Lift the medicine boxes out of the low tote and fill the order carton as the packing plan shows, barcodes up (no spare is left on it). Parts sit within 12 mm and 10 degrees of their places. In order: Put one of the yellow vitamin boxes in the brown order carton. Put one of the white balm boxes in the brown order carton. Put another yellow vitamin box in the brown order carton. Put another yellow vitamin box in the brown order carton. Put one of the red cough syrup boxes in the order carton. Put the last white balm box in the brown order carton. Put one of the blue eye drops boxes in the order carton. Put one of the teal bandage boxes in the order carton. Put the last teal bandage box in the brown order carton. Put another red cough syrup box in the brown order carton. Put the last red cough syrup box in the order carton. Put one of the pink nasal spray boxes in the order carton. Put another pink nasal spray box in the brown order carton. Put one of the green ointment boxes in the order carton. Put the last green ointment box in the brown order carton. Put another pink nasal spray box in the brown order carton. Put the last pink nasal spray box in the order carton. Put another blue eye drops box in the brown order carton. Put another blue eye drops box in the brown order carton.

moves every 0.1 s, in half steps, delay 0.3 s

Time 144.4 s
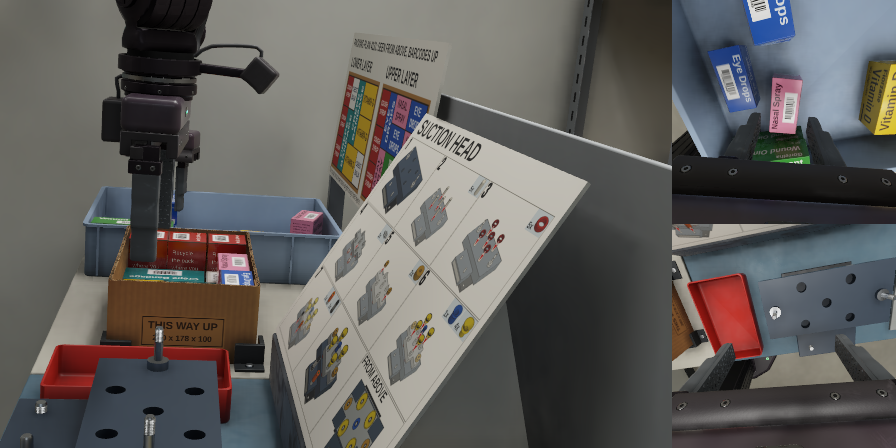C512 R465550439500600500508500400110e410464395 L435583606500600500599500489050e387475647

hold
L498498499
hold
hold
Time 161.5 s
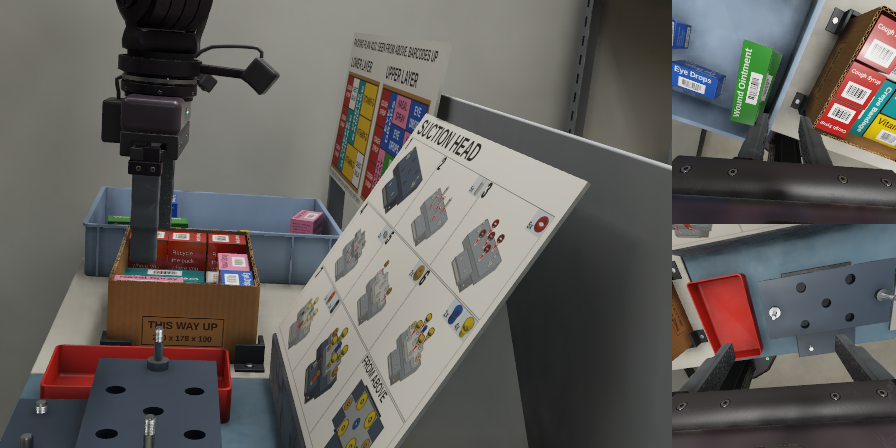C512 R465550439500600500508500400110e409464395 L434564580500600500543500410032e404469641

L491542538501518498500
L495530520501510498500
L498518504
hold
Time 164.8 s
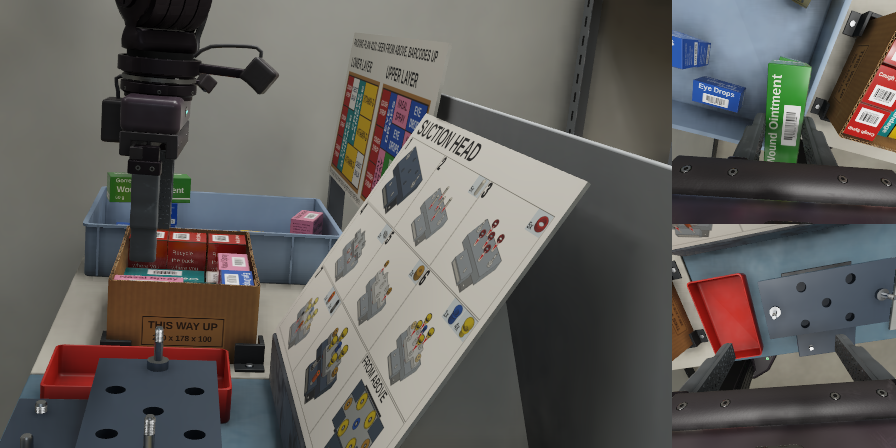C512 R465550439500600500508500400110e410463395 L434564586500600500542500409039e397469644

L508500437498464499500e568498457
L510500438498462499500e562494455
Re504498502 L510500438498462499500e562488450
L510500438498464499500e556494449
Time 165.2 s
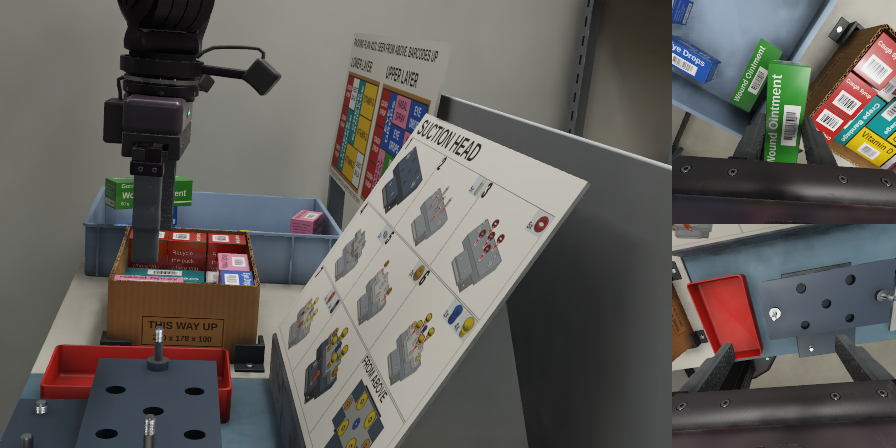C512 R465551439500600500508500400110e409464395 L436564572500600500565500424039e412469636

L509500440500464500500e553506446
L509500440500462500500e551496440
L509502440498462499500e547488436
L511500441499464497500e541498440
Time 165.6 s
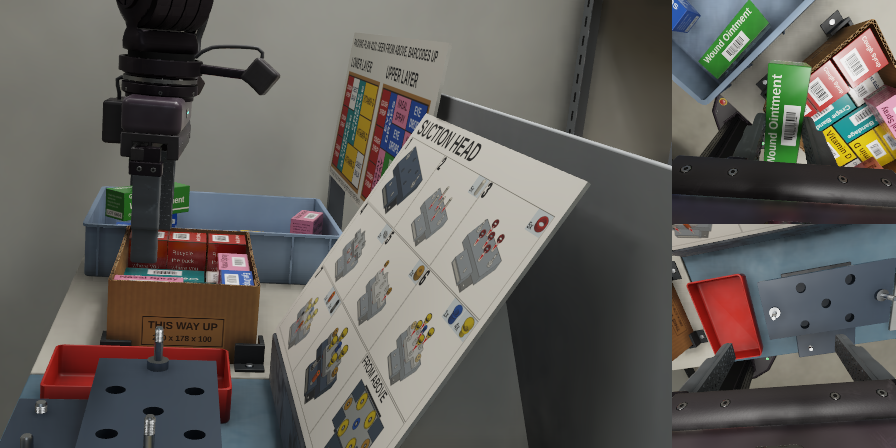C512 R465550439500600500508500400110e409464395 L439564560500600500582500443039e422468628

L509500440498464499500e535508442
L509500440498464499500e532506444
L509502440498464499500e530496439
L511500441498462499500e526496437
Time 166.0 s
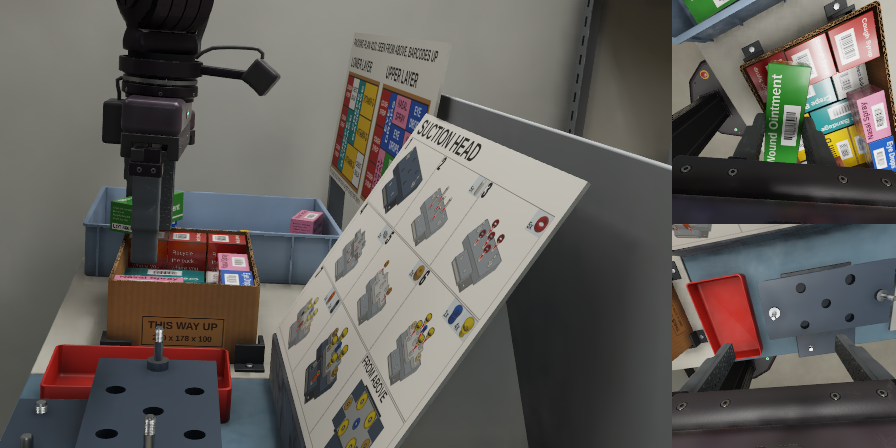C512 R465550439500600500508500400110e409464395 L442565544500600500596500472039e434467612

L510500443500464500500e523502440
L508500446500468500500
L507500459498474499500
L503498475498482499500
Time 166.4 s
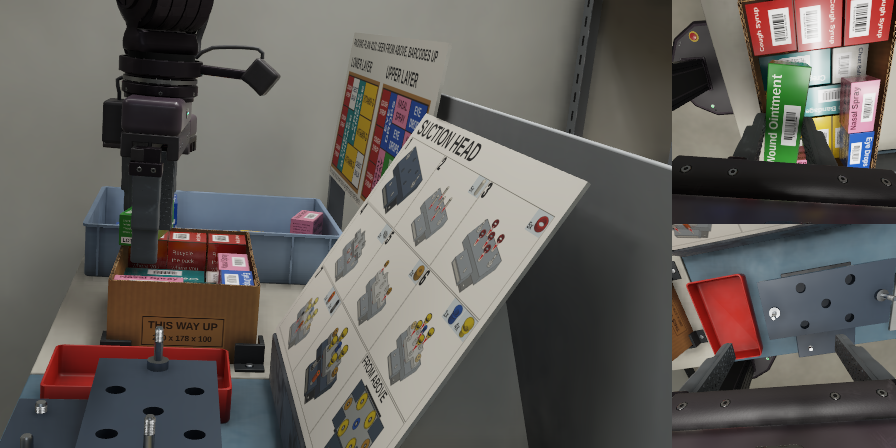C512 R465551439500600500508500400110e409464395 L444565532500600500600500497039e439467602

L499498488
L496498498500498500500
hold
L499498502
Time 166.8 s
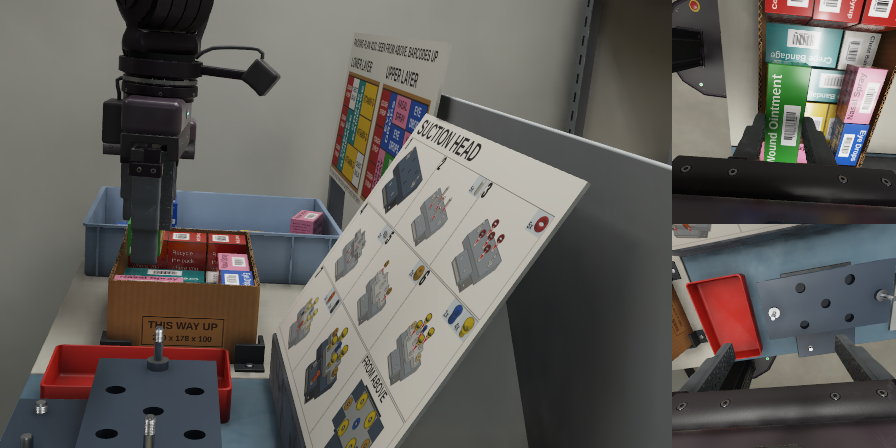C512 R465551439500600500508500400110e409464395 L446565524500600500599500514039e442469592

L499500502
L501510503
L503524504
L501548503
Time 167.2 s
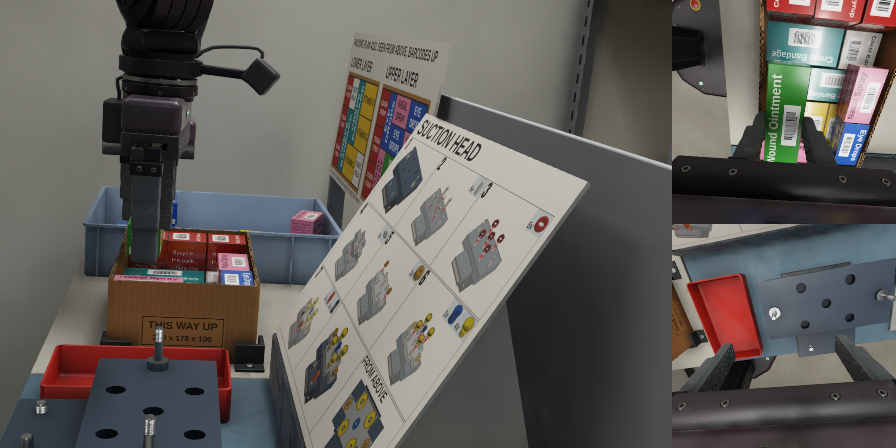C512 R465551439500600500508500400110e409464395 L446566524500600500599500515039e442469592

L499566502
L498558499
L498536499501500498515
L498516499501500498506
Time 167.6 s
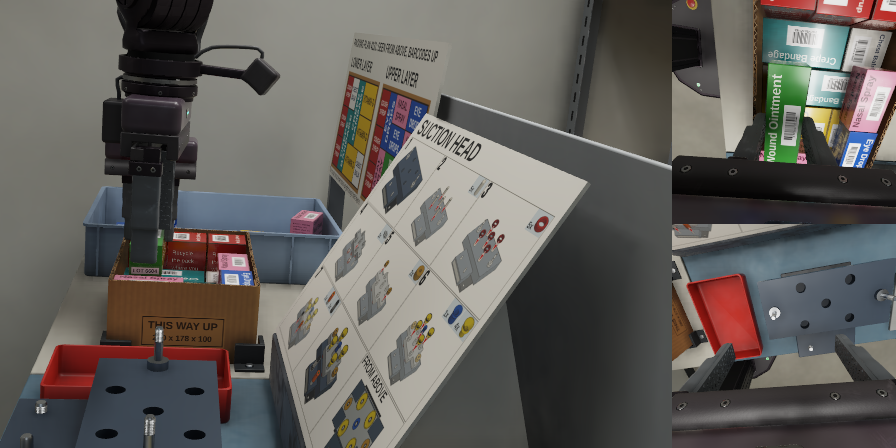C512 R465551439500600500508500400110e409464395 L446576524500600500599500515039e442475591

hold
hold
hold
hold
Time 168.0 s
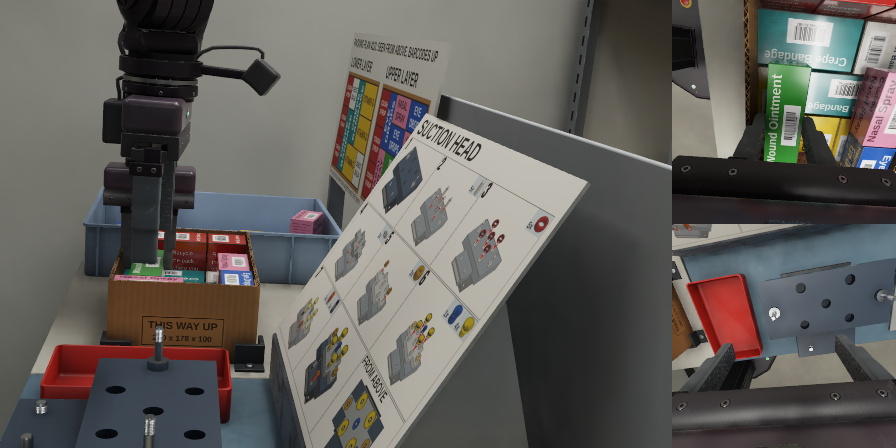C512 R465551439500600500508500400110e409464395 L447581523500600501599500515045e442478589

hold
hold
L498496504
L498486504
L502478501
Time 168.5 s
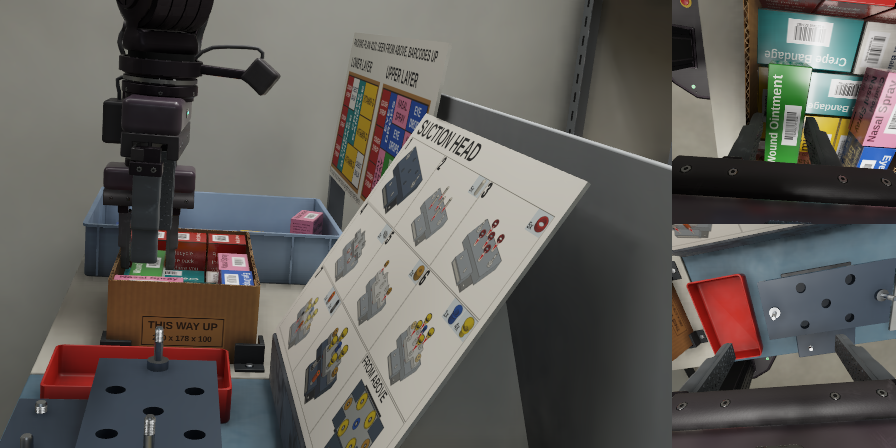C512 R465551439500600500508500400110e409464395 L446581523500600501599500515045e442478589

L524482505
L549492508e502488496
L559498511e502486496
L555502511
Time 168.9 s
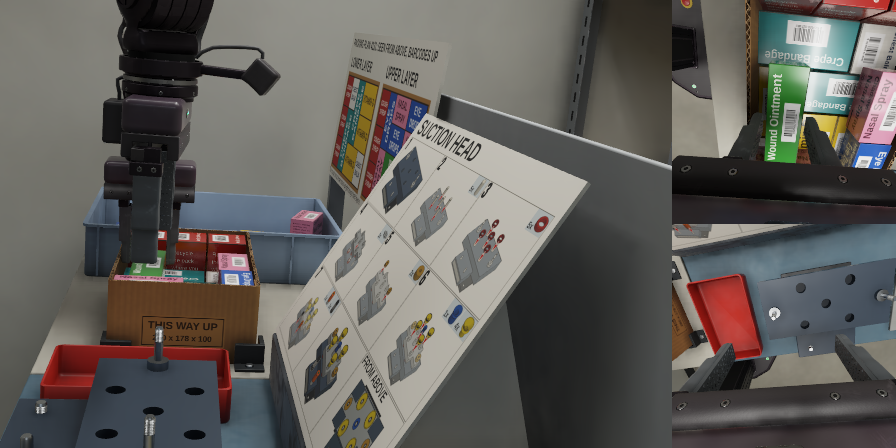C512 R465551439500600500508500400110e409464395 L447578523500600501599500515045e442476590

L534518508
L507534504
L488526501
L480506499
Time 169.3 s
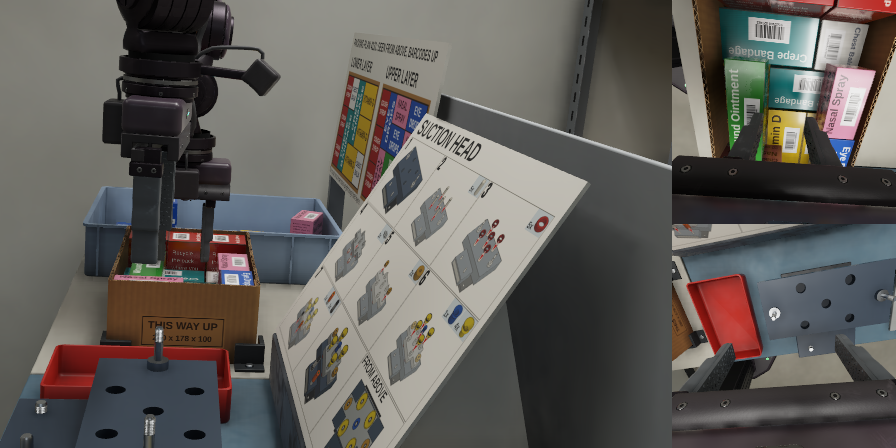C512 R465551439500600500508500400110e409464395 L460578525500600500599500515045e442476588

L479498498
L483500498
L487500498
L491498500
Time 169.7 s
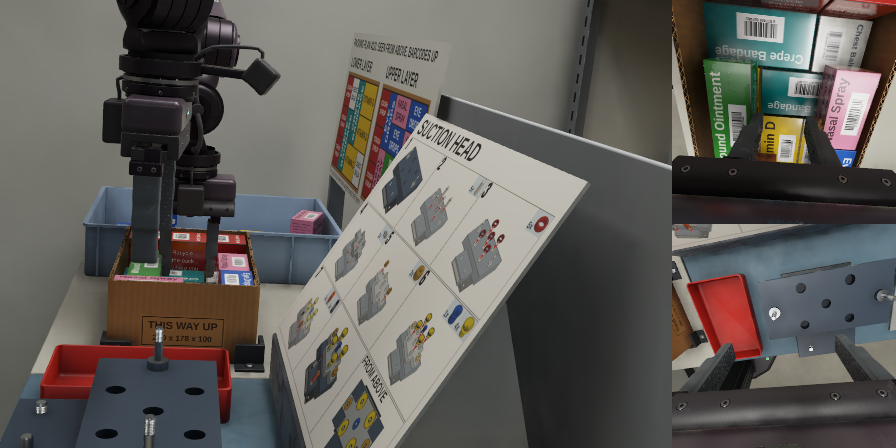C512 R465551439500600500508500400110e409464395 L458583525500600500599500515045e442478588

L495498502
hold
hold
hold
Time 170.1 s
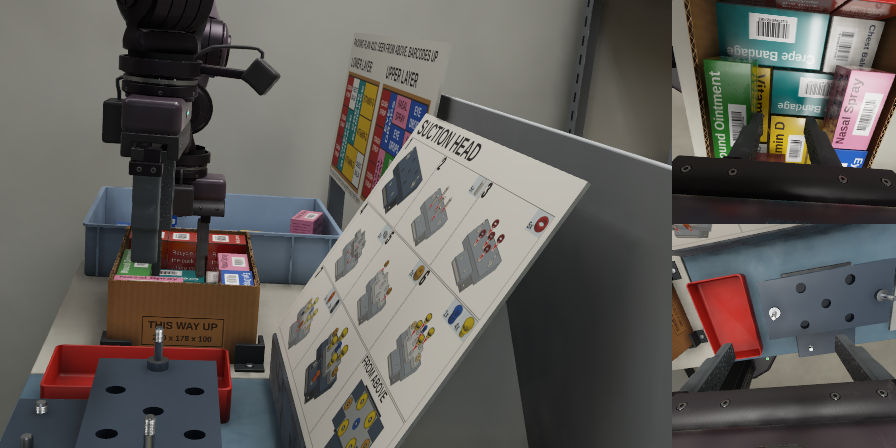C512 R465551439500600500508500400110e409464395 L456583525500600500599500515045e442478588

L501486503
L503472504
L501466503
L496468505499502502505
L491468518500514500500
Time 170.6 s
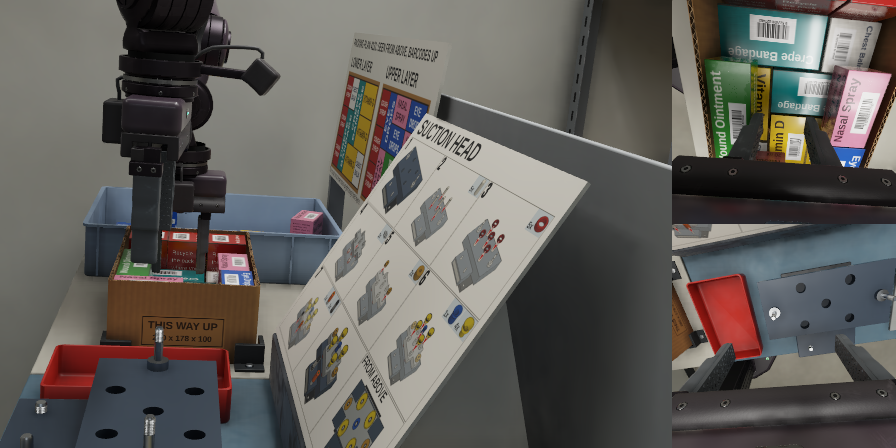C512 R465551439500600500508500400110e409464395 L456581525500600500599500515045e442478589

L487466531500528500500
L482474547500534500500e491468542
L476486557500536500500e485474548
L475492561500536500500e482480551
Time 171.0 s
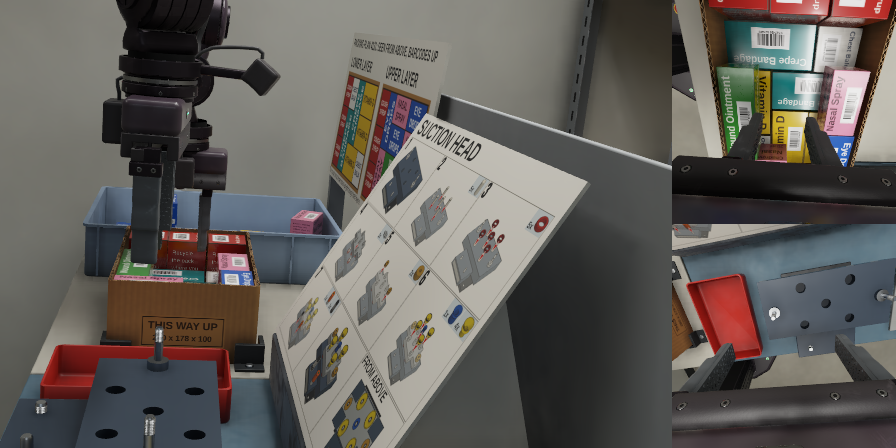C512 R465551439500600500508500400110e409464395 L455573528500600500600500504050e441472594

L475496561500536500500e479480552
L477498560500536500500
L476500562502536501500
L475500561502536501500
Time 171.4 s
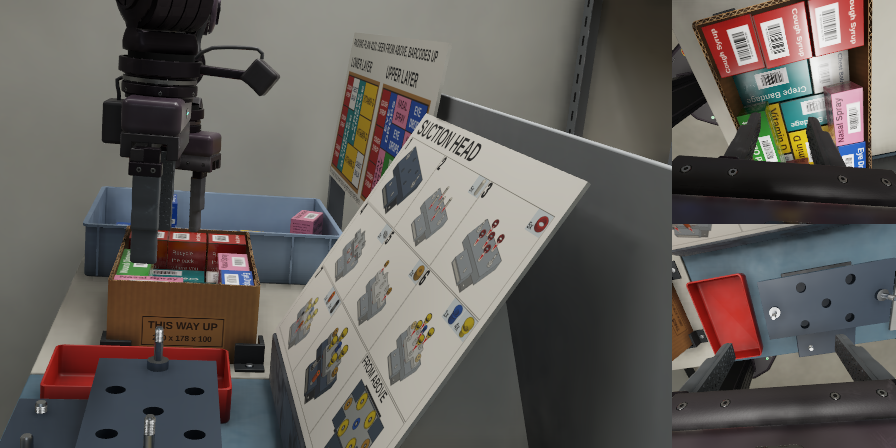C512 R465551439500600500508500400110e409464395 L451571540500600500598499479050e439467603

L475498561500536500500
L476498562500536500500
L475500561500536500500
L475500561500536500500e458500551
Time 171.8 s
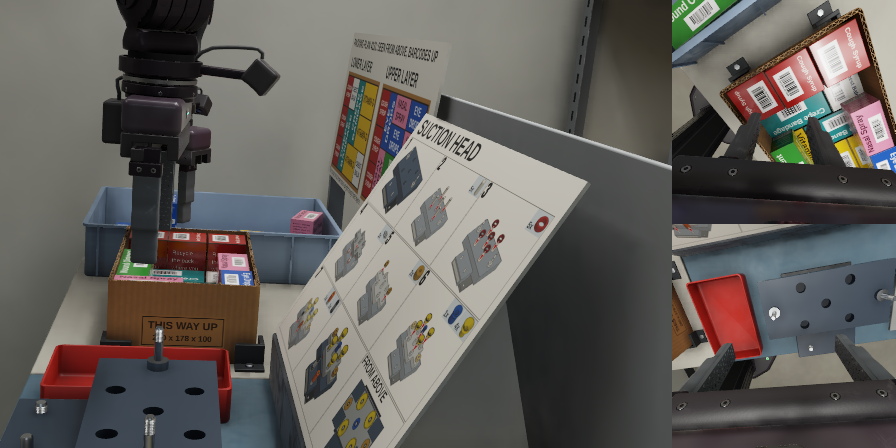C512 R465551439500600500508500400110e409463395 L445571555500600500586500450050e431463617

L475500561502536501500e451510554
L475500561502538501500e444522555
L476500562500538500500e439516552
L476500562500536500500e441510544
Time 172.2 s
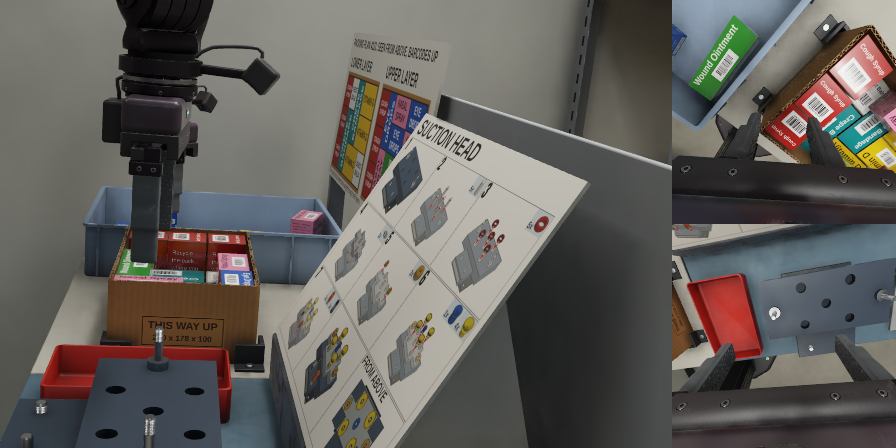C512 R465550439500600500508500400110e409463395 L441571566500600500572499430050e424462626

L475502561502536501500e437516543
L475506561502536501500e438516536
L476512557500536500500e437518534
L481520548500534500500e447520526
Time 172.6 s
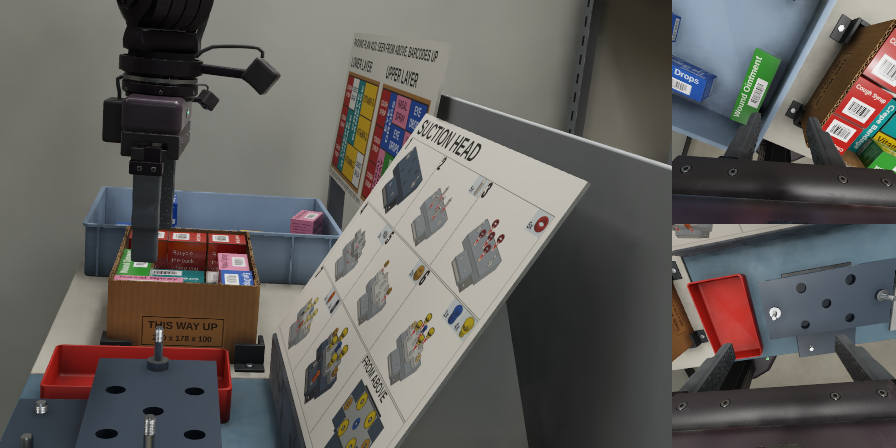C512 R465550439500600500508500400110e409464395 L436571580500600500549500413050e410466638

L484534537502530501500e473518514
L491552518500518500500e500518500
L497560505500506500500e518524491
L500552500e517528493
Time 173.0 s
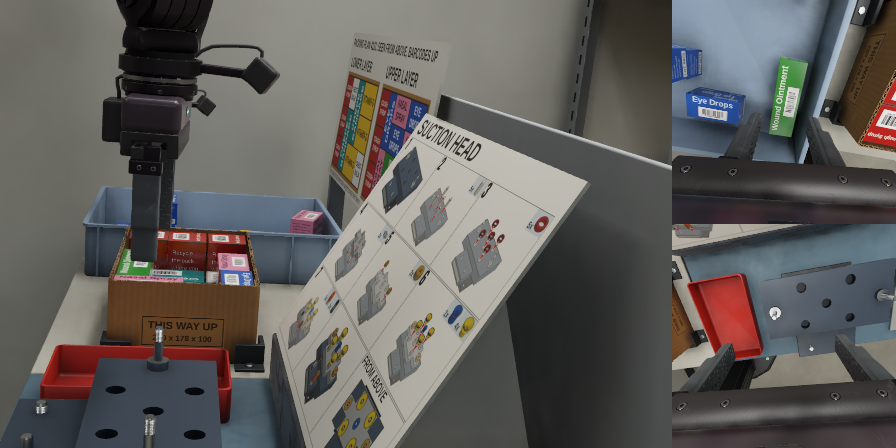C512 R465550439500600500508500400110e409464395 L432575592500600500524500403050e395470645

L498534499e510522494
L496516500e505508498
Le503502499
hold
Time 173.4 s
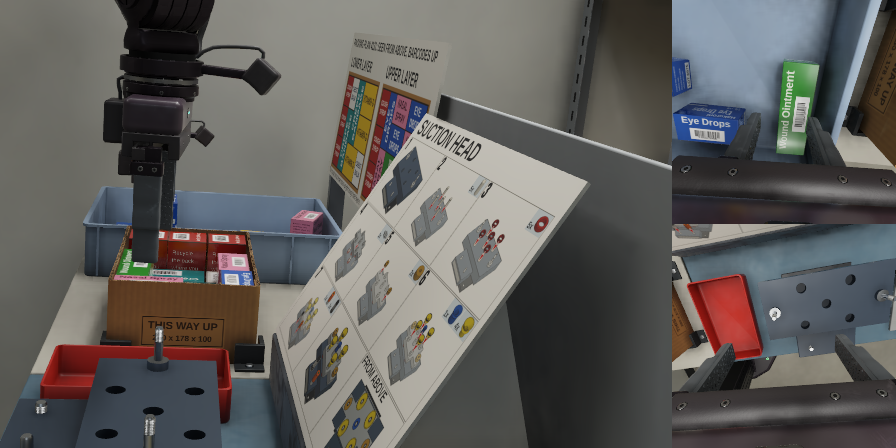C512 R465550439500600500508500400110e409464395 L431587593500600500519500402050e397476644

hold
hold
hold
L500498500
hold
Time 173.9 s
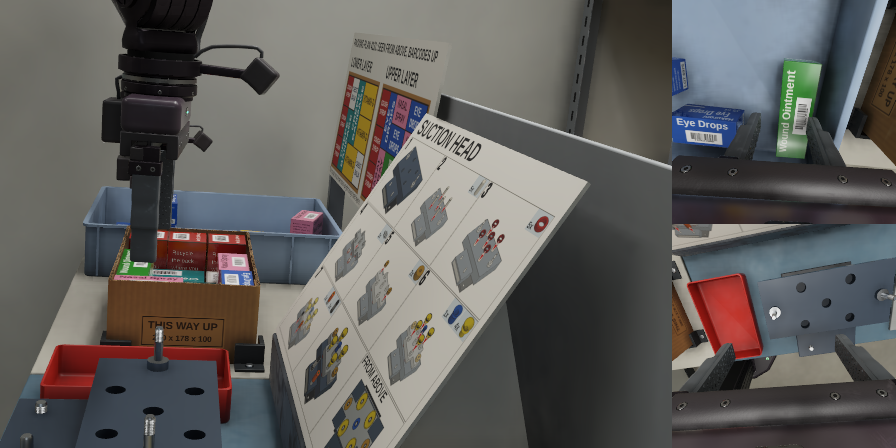C512 R465550439500600500508500400110e409464395 L431588593500600500519500402050e397476644

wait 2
L497504501494500499500
L499510502486500497500
L499514502482500496500
L498514499484498497500
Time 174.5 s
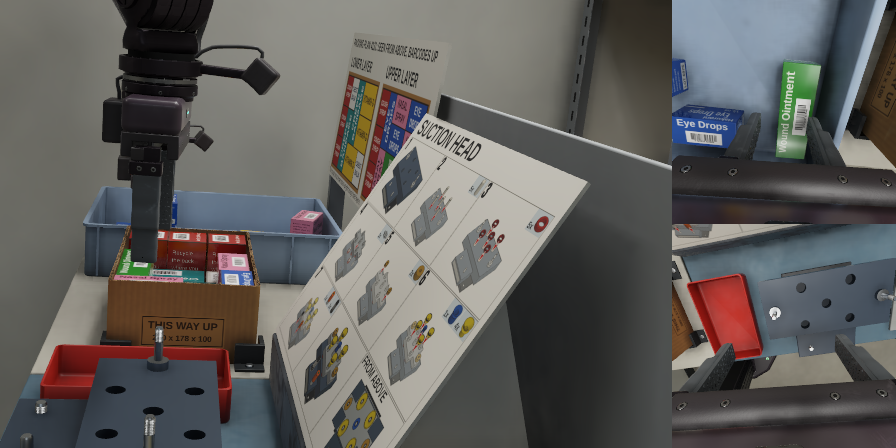C512 R465550439500600500508500400110e409464395 L432588593500600499519499402050e396476645

L496516498490500497500
L498516499495500497500
hold
hold
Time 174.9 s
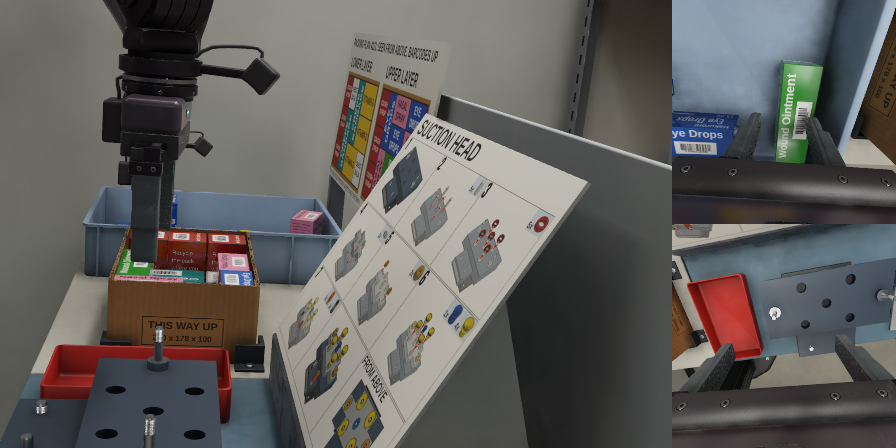C512 R465550439500600500508500400110e409464395 L432591593502599488520488403050e391477646

L498504508
L496504513
L496504513
L496502507
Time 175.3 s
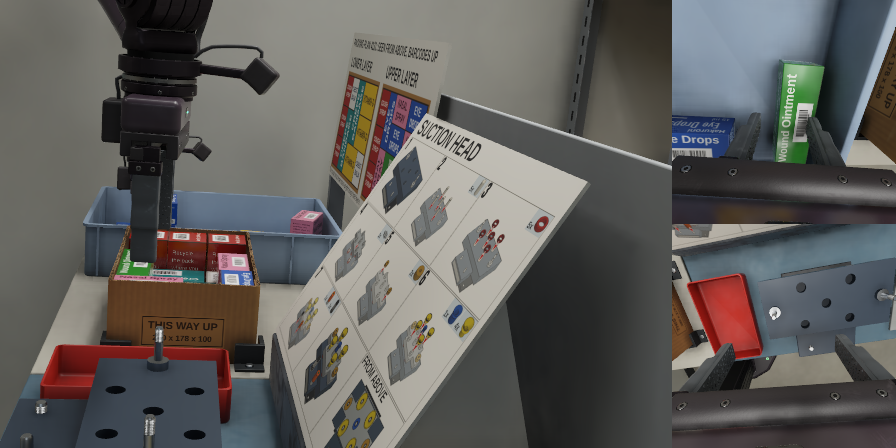C512 R465550439500600500508500400110e410463395 L431592593503599486519485403050e389477647

L496496505
L496488503504500502500
L498468504508500502500
L499448502513500502500
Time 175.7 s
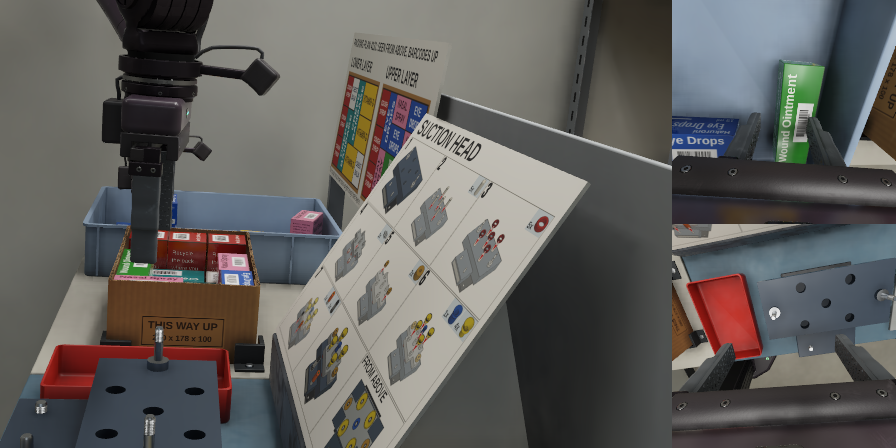C512 R465551439500600500508500400110e410463395 L431592594503599485519485403050e388477647

L498442499514500503500
L499448497514500503500
L500468487512500503500
L504486478508500502500
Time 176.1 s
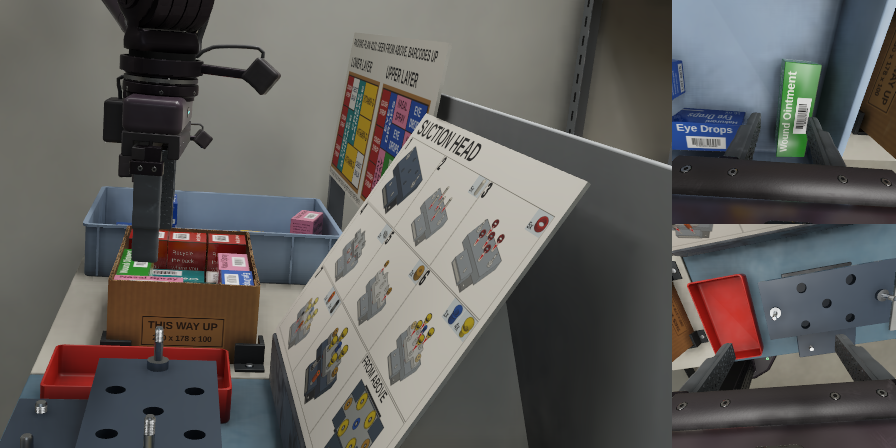C512 R465550439500600500508500400110e410464395 L431586595502600491520490402050e388475647

L502496483
L498500495502500501500
hold
L497498501
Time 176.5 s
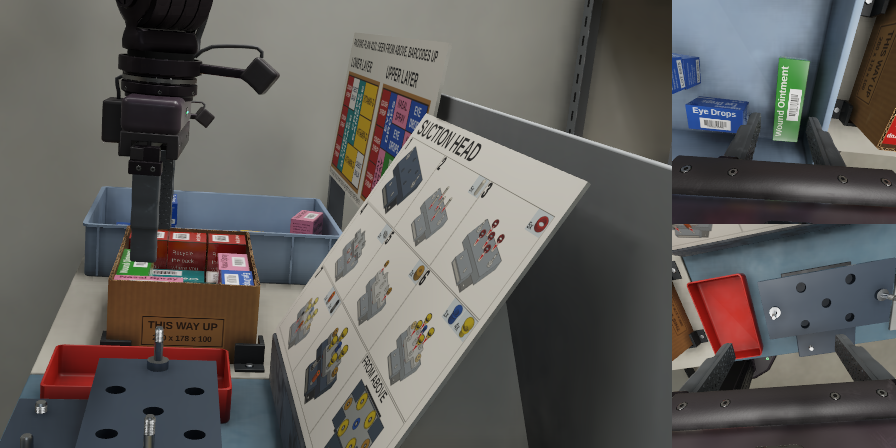C512 R465550439500600500508500400110e410463395 L432578592500600499520499402050e393474646

L498498499500500500496
hold
hold
hold
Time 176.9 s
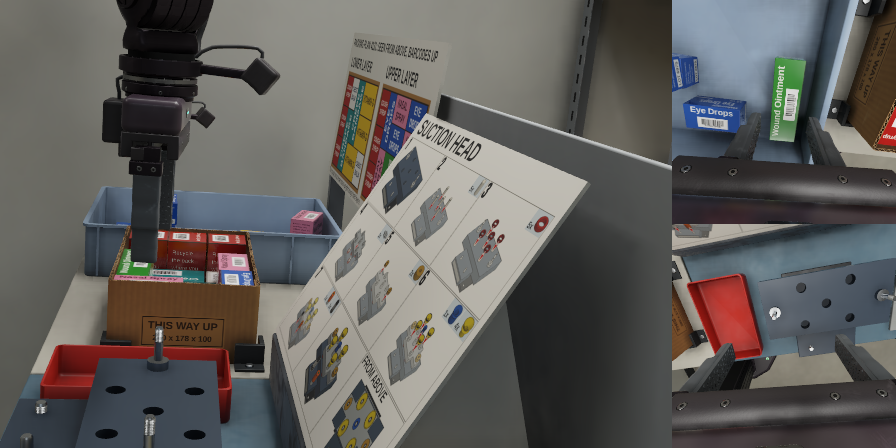C512 R465550439500600500508500400110e409464395 L432578591500600500520500402050e395474645

L497500501
hold
L497500501
L498506499
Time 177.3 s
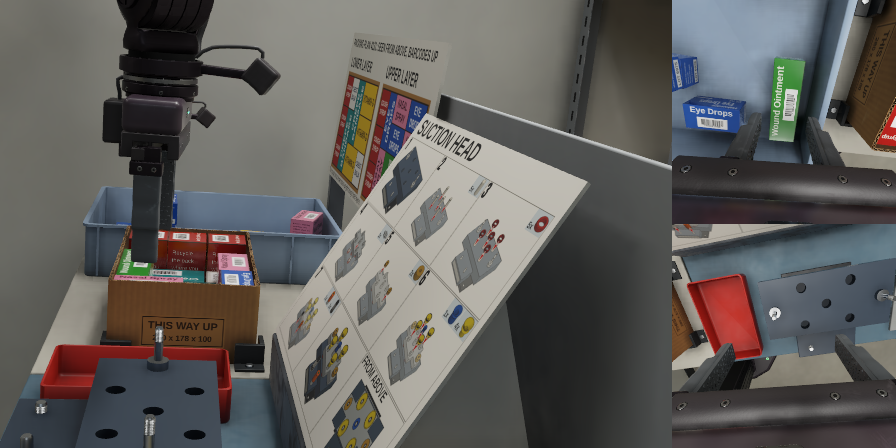C512 R465551439500600500508500400110e409463395 L432578591500600500520500402046e395474645

L499518497500502500500
L499544497e524510492
L498562499
L499554502
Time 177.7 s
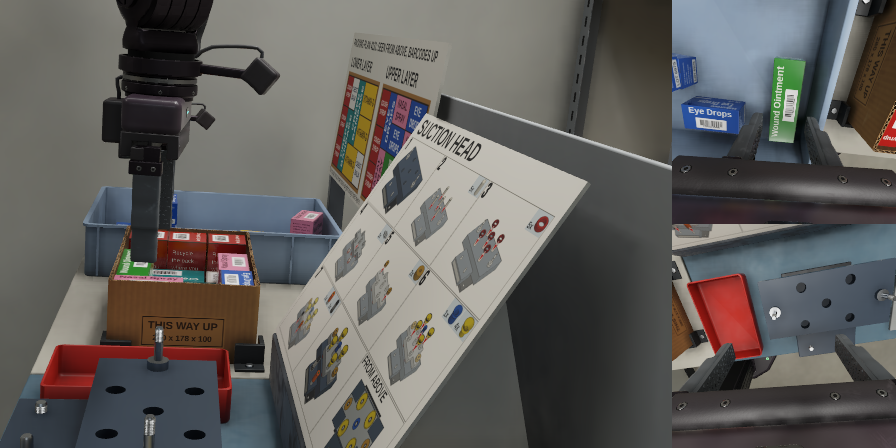C512 R465550439500600500508500400110e409464395 L432580591500600500519500402046e396475645

L497536501
L497518501
hold
hold
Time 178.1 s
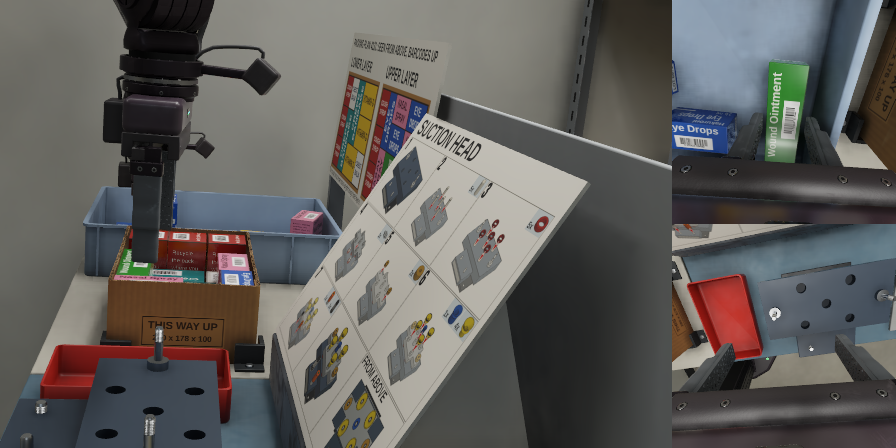C512 R465551439500600500508500400110e409464395 L432591591499600500519500402046e400478643

L497498501500500500487
hold
hold
L498500499
hold
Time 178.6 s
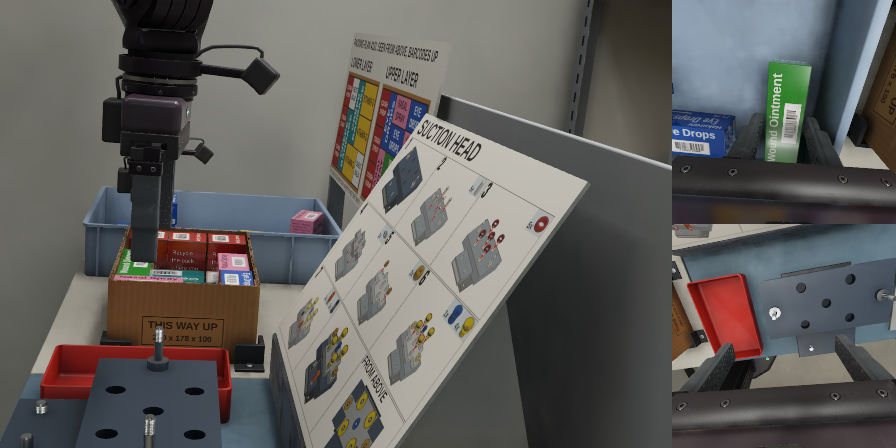C512 R465550439500600500508500400110e409464395 L432592591500600500519500402046e400479643

hold
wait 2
L497480501
L497458501
L498436499
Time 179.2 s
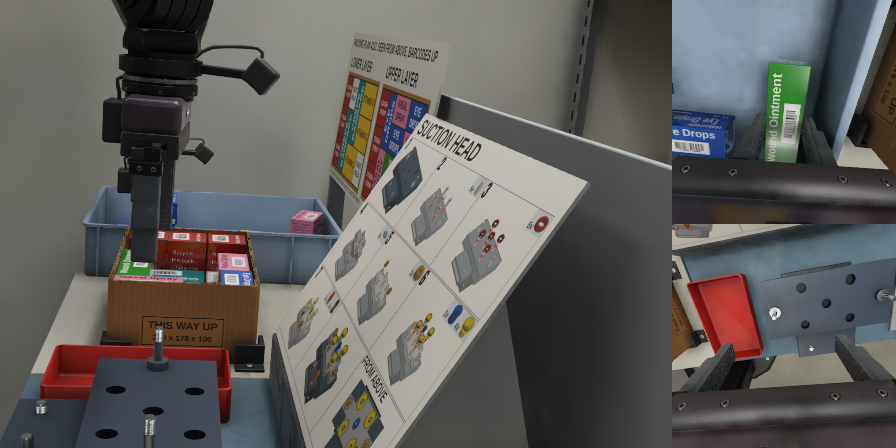C512 R465550439500600500508500400110e409464395 L432592591500600500519500402039e401479642

L498418499
L498410499
L499414497500496500500e485470508
L505432485500484500500e507478499
